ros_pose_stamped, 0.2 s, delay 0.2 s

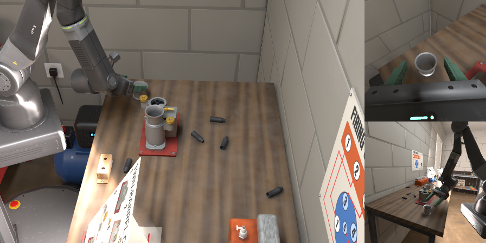R 432 -28 78, 73 42 -53, 50 -87 0, 78. Base. Camera 116 -1260 1028, 28 69 -67, 93 -37 0
pose: {position: {x: 0.4322, y: -0.0285, z: 0.0782}, orientation: {x: -0.846, y: -0.226, z: -0.466, w: 0.125}}
gripper: {position: 0.0783}
base: {forward: 0.0000, left: 0.0000, turn_left: 0.000}

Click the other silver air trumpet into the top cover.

pose: {position: {x: 0.4330, y: -0.0279, z: 0.0719}, orientation: {x: -0.846, y: -0.226, z: -0.466, w: 0.125}}
base: {forward: 0.0001, left: 0.0000, turn_left: 0.000}
